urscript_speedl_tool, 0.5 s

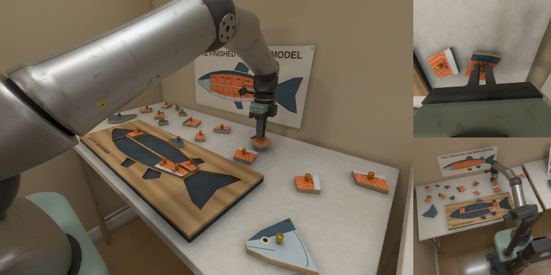R 189 302 679, 0 100 0, 64 0 77, 12. Base. Camera 1172, -1 42 91, 100 2 0

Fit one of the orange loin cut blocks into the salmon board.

speedl(in_tool([0.145, -0.096, -0.087, 0.01, 0.01, 0.52]), a=5)
rq_move(255)
set_base([0.000, 0.000, 0.000])
